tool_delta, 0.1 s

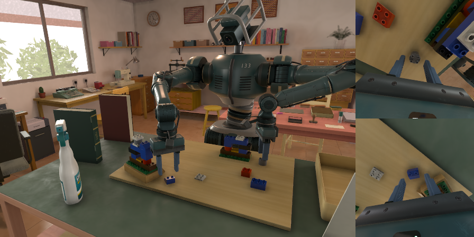R -44 412 728, 0 100 0, -93 0 -37, 50. L 330 414 838, 0 100 0, 9 0 100, 50. Base. Camera 474, -1 29 96, 100 3 0

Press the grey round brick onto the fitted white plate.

R501499503500500500500 B500500500
